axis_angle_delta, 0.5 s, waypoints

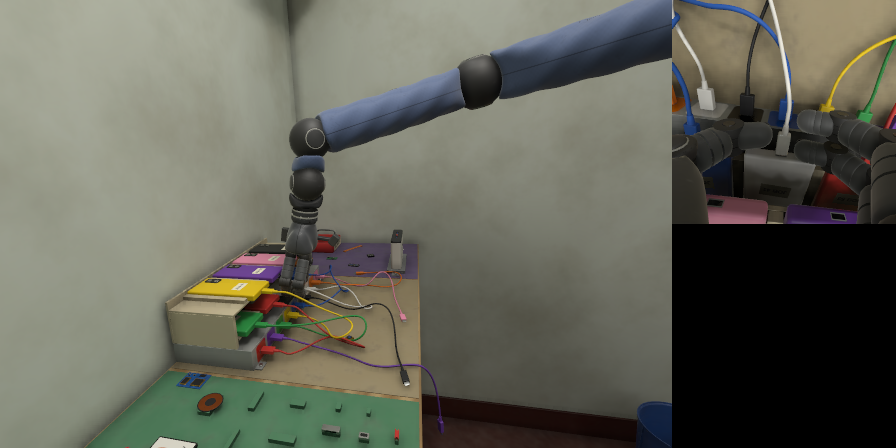R 957 -93 862, 16 4 -99, -36 93 -2, 20, tips 0 -22 158, 15 21 160, -15 21 160. Base. Camera 495 499 1200, 49 -84 -23, -87 -49 -5

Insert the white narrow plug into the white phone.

position: -0.1 -0.1 -0.2; rotation: -0.47 -0.24 0.85 1.3; gripper: 1.1; thumb: 0.0 0.5 0.0; index: 0.0 -0.5 0.0; middle: 0.0 -0.5 0.0
base: 0.0 0.0 0.0
